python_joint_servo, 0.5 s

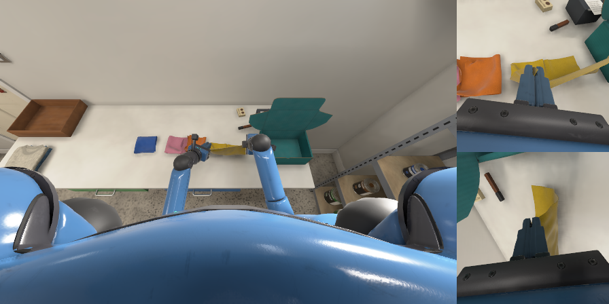R joints -17 -3 118 -3 -86 -75, 495 -102 172, 48 9 -87, -88 0 -48, 2. L joints -8 -16 118 18 -52 158, 492 108 168, 72 -34 -60, -42 -91 0, 5. Torso joints 786. Base. Head 0 63. Camera 93 0 872, 46 0 -89, 0 -100 0
right.servo_j([-0.292, -0.051, 2.059, -0.049, -1.502, -1.311])
right.gripper.move(0.002)
left.servo_j([-0.132, -0.282, 2.066, 0.307, -0.906, 2.765])
left.gripper.move(0.005)
torso.move(0.786)
base.move(0.000, 0.000, 0.000)
head.move(0.000, 1.098)

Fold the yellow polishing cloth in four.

right.servo_j([-0.344, -0.232, 2.051, -0.071, -1.338, -1.244])
right.gripper.move(0.000)
left.servo_j([-0.152, -0.429, 2.020, 0.324, -0.767, 2.707])
left.gripper.move(0.000)
